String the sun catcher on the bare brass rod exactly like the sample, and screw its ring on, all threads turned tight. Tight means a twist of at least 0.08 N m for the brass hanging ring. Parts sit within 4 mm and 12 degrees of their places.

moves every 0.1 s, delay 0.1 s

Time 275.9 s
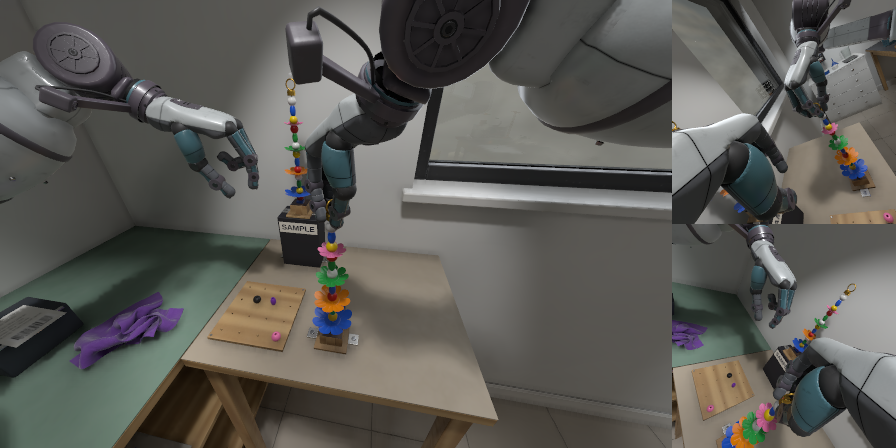C530 R501539324498600504464496593005t520547652i534570654m509572654e626500279 L456536351528596505406529483013t521466653i523418655m508446593e345545279 E510530

R497500500500552498500t505520493e443455516
R497500501500556498500
R497499501500558498500e433464515
R498500501500550498500t503513495i498493497m500493497
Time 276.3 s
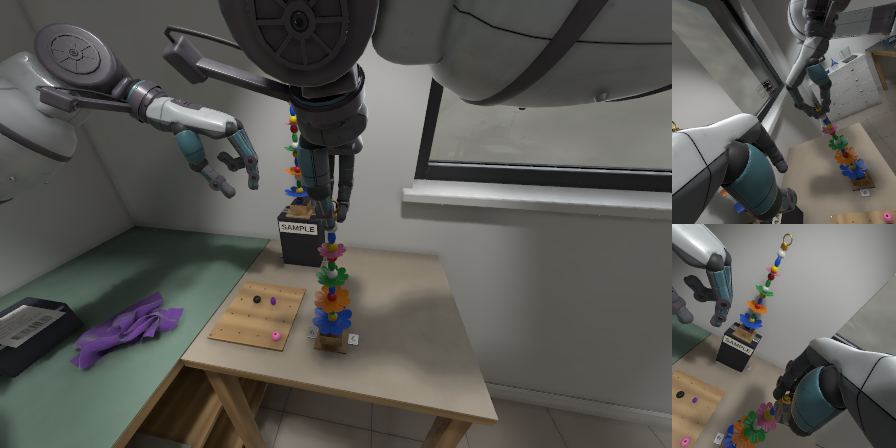C530 R500539324500600503539497592005t520546652i534570654m509572654e604483286 L456536351528596505406529483013t521466653i523418655m508446593e345545279 E510530

R499499500t500503499i500498499m500499499
R501499500500497498500t499500500i500501500m500501500
R502500499501473499500t500500499e525507494
R503500498501457500500t500500499i500501500m500501500
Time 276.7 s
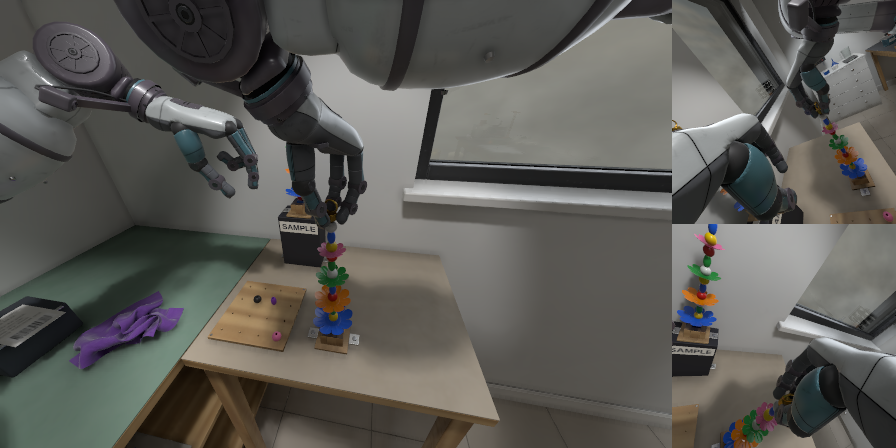C530 R500538324503600503571495571007t520545653i534571654m509573654e592478289 L456536350529596505406529483013t521466653i523418655m508446593e345545278 E510530

R503499498500448500500m500501500e558529486
R503500499500446500500t500497500i500503500m500504500
R502500500500448501500t501494501i499505500m500506500e557543484
R502500501500451502500t501494501i499506500m500506500
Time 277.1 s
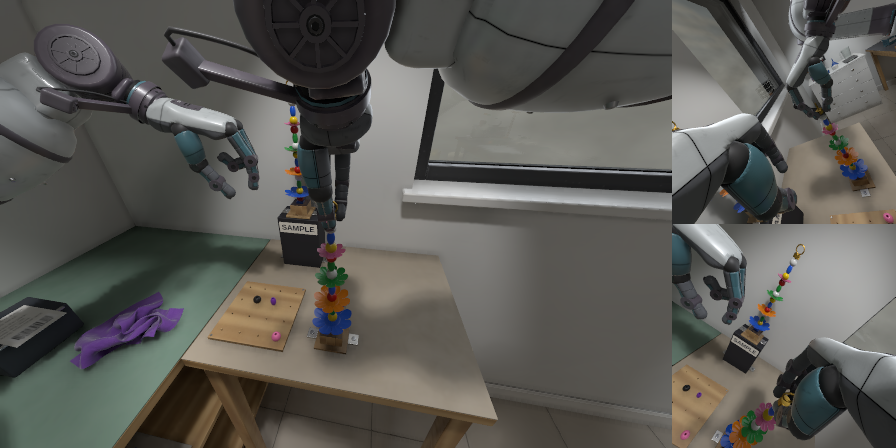C530 R500539323502600505508495600011t520543652i534574655m509575654e613489284 L456536351529596506406529483013t521466653i523418655m508446593e345545279 E510530

R502499501500454502500t501497501i500503500m500502501e539544488
R503500501500456501500m500499500
R502500501500457501500i500499500m500498500
R501500502499458502500e512538502
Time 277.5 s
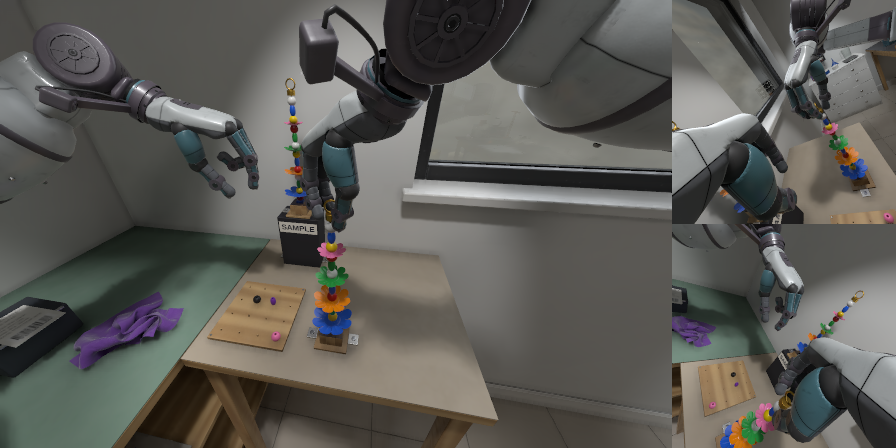C530 R501538323499600504442496581021t521538653i534579654m509580654e629506279 L456536351529596506406529483013t521466653i523418655m508446593e345545279 E510530

R501500503499459502500
R501500503499458501500
R500501502499457500500e485533521
R500501502499455500500
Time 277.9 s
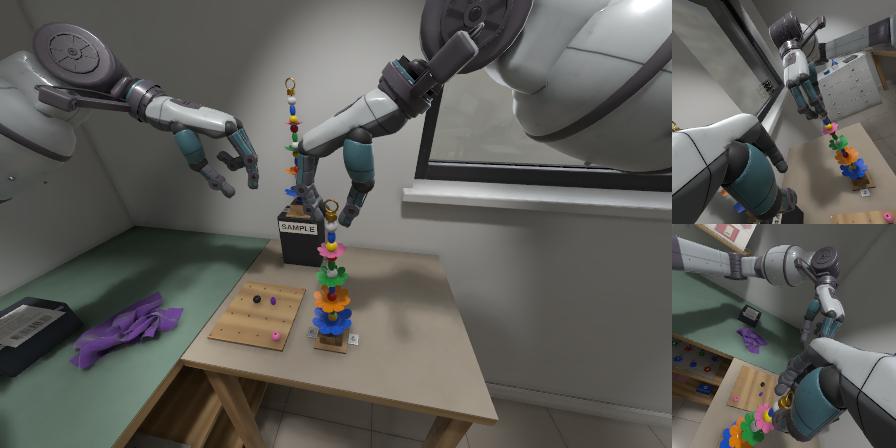C530 R501538324496600502406495532020t521538653i534578654m509578654e631521282 L456536351528596506406529483013t521466653i523418655m508446593e345545279 E510530

R499500502499452500500t500503500i500497500m500498500e468525529
R499501502499447500500t500505500i500495500m500496500
R498500502499443499500t500505500i500495500m500496500e445515537
R497501502499441499500t500505500i500495500m500496500
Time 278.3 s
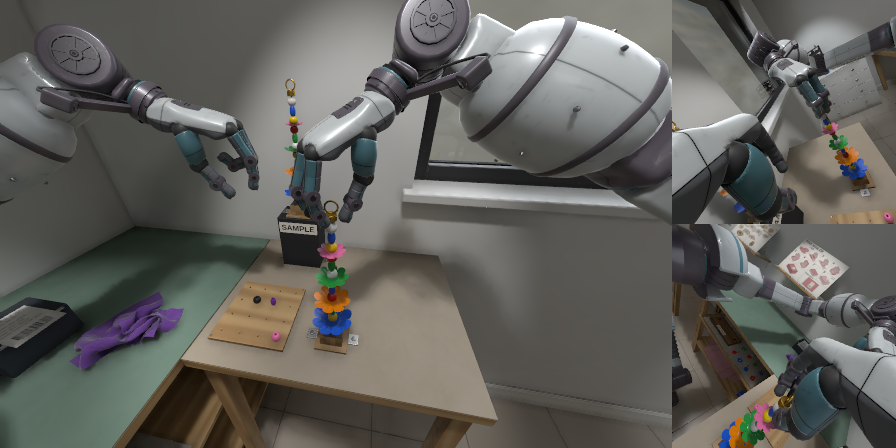C530 R501539324495600499407495463015t521540653i534575655m509577654e618533295 L456536351528596506406529483013t521466653i523418655m508446593e345545279 E510530

R497500501499452499500t500505500i500495500m500496500e446502528
R498500500499474498500t500503499i500499500m500499500
Rt501511496i499495498m500497498
Rt502519493i498491496m500493496
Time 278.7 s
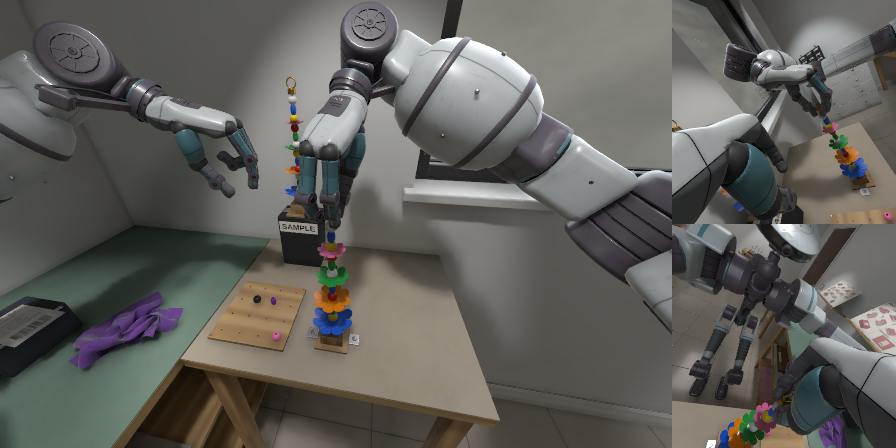C530 R501538325497600495450494414008t522544653i534572655m509573654e598535305 L456536350529596505406529483013t521466653i523418655m508446593e345545279 E510530

Rt502521492i498489496m500491496
Rt502521492i497488496m499490496
hold
R500499500500505500500
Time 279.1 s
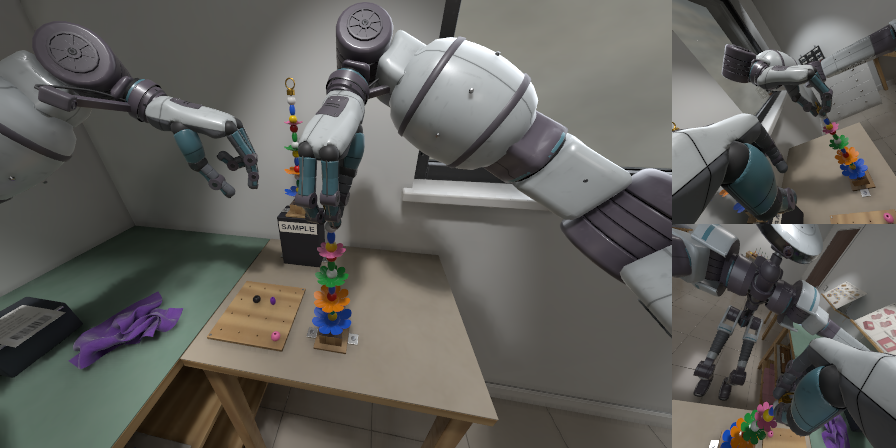C530 R501538325498600495450495414005t522547652i534571655m508572654e598535306 L456536350528596505406529483013t521466653i523418655m508446593e345545279 E510530

R501499499500526500500e529497486
R502500499500548500500
R504499498500557501500e560489465
R503499497501558502500
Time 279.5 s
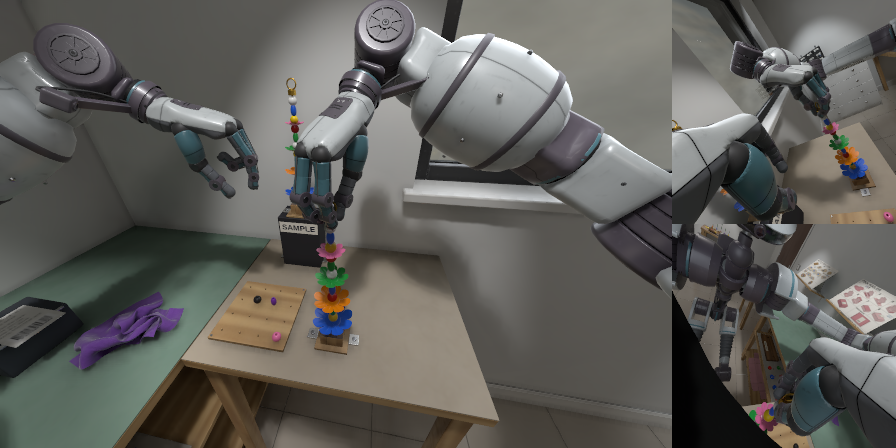C530 R501539325498600496422496437005t522546652i533571655m508572654e609534300 L456536351529596505406529483013t521466653i523418655m508446593e345545278 E510530

R500499497501553502500
R499498498500548502500e537475467
R499499499500545501500
R499499498501543501500
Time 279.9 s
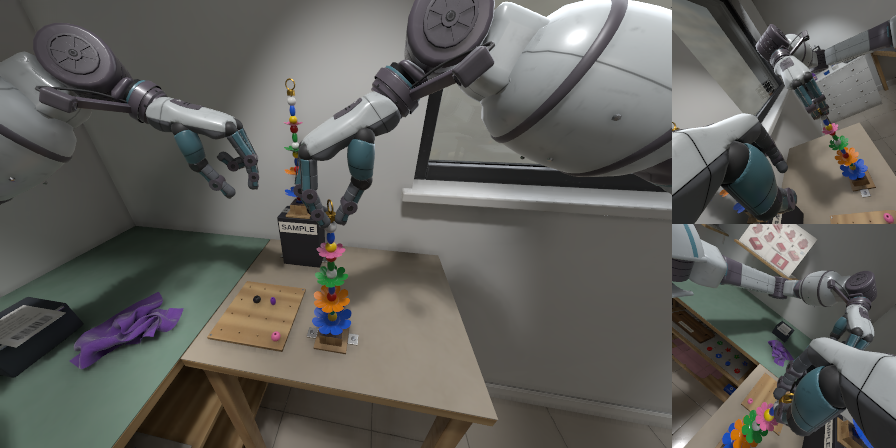C530 R501539324496600499401496511005t522546652i533571655m508572654e628525286 L456536351529596505406529483013t521466653i523418655m508446593e345545279 E510530

R499499497501542501500
R499499498501542501500t501520492e501463487
R498499499501542501500
R498499499501542500500e482467503
